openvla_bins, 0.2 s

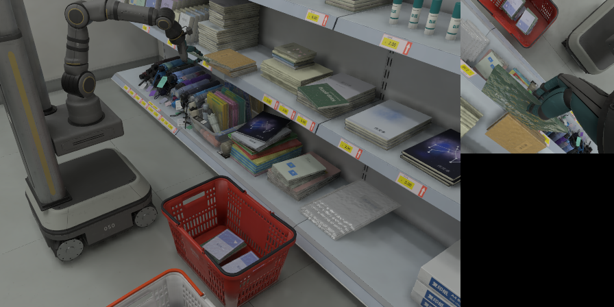R -122 -386 1689, 75 3 66, -32 89 33, 5, tips 13 30 104, 19 47 105, 3 49 104. Base. Camera 1378, 0 -83 -56

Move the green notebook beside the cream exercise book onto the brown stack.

126 104 157 126 127 130 0 128 128 128 128 128 128 128 128 128 128 128 128
